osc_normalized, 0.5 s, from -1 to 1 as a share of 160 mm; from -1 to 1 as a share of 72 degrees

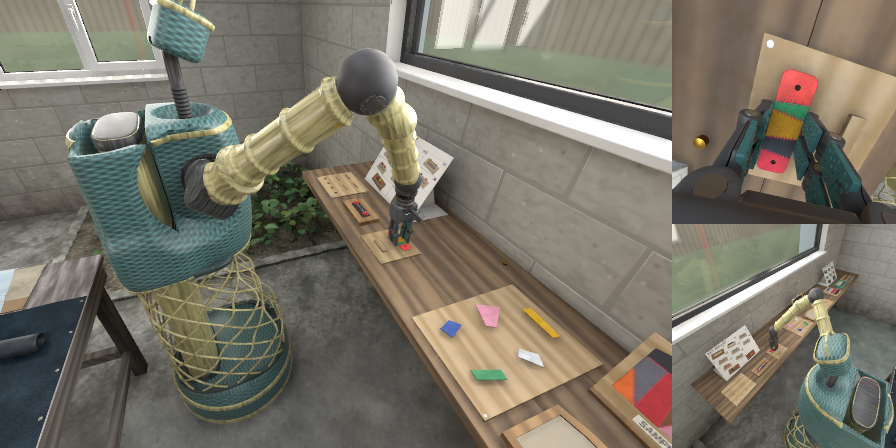R 654 -335 31, 0 0 -100, -100 8 0, 35. Base. Camera 32 -1070 733, 36 74 -57, 90 -44 1

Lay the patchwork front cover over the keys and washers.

[-0.004, 0.003, 0.178, 0.000, 0.000, 0.000, 0.51, 0.000, 0.000, 0.000]
